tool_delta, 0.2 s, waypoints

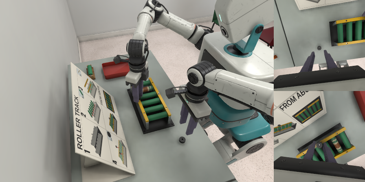R -9 608 589, 0 100 0, 41 0 91, 34. L 175 585 403, 0 100 0, -28 0 96, 42. Base. Camera 1495, -2 70 72, 100 3 0

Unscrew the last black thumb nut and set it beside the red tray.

R500500501500500511500 L500500500500500500500 B499500500
